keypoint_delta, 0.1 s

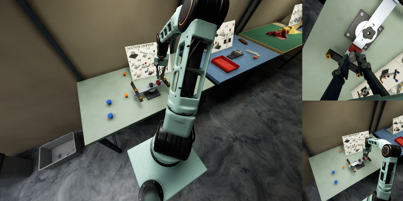R 73 552 622, 1 100 0, -98 1 21, 21. Base. Head -27 55. Camera 719, 0 82 57, 100 0 0

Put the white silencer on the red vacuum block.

R493505499477500505517499493 B500500500 E500500
